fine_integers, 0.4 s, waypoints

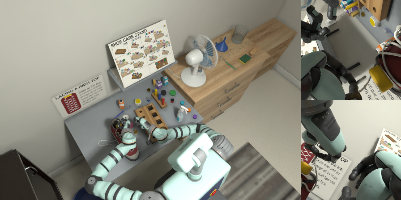R 558 -17 202, 73 30 -61, 65 -4 76, 6, tips 15 26 90, 15 53 92, 5 37 62. L 616 65 220, 89 27 -36, -30 95 -3, 0, tips 15 -32 91, 16 -43 92, 6 -38 53. Base. Camera -18 365 1505, 42 -36 -83, -62 -78 3
55782,-1684,20168,16861,18747,11177,604,1468,2619,9045,1517,5290,9172,483,3676,6230,61584,6510,22006,-3091,19188,1725,0,1465,-3224,9072,1598,-4326,9247,566,-3817,5270,0,0,0

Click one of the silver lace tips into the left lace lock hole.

55742,-1612,20185,16831,18738,11235,516,1474,2622,9045,1530,5234,9167,477,3681,6245,61584,6510,21806,-3081,19213,1752,14,1848,-5403,7429,2101,-2318,7348,566,-3819,5261,13,-5,-3
